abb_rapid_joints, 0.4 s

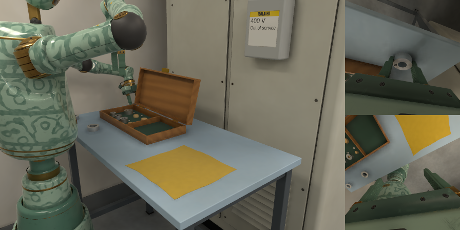R joints 112 45 -75 131 -108 127 -135, 308 -163 340, 0 0 -100, 0 -100 0, 110. L joints 62 50 -59 39 -112 90 63, 530 496 18, 11 -33 -94, 94 33 0, 45. Torso joints 370. Base. Camera 103 -1169 489, 36 88 -30, 92 -38 -1
T_ROB_R: MoveAbsJ [112.2,44.9,-75.0,130.7,-108.2,127.3,-135.1], vmax, fine, tool0;
T_ROB_R: g_MoveTo 110.0;
T_ROB_L: MoveAbsJ [61.7,50.0,-58.9,38.8,-112.3,90.2,62.7], vmax, fine, tool0;
T_ROB_L: g_MoveTo 45.4;
Set_torso [370.3];
Set_base [0.0,0.0,0.0];

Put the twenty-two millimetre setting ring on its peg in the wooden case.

T_ROB_R: MoveAbsJ [112.2,45.0,-74.9,130.8,-108.2,127.3,-135.0], vmax, fine, tool0;
T_ROB_L: MoveAbsJ [63.1,55.4,-59.4,48.5,-113.1,93.6,67.2], vmax, fine, tool0;
T_ROB_L: g_MoveTo 35.4;
Set_base [0.1,0.0,0.0];
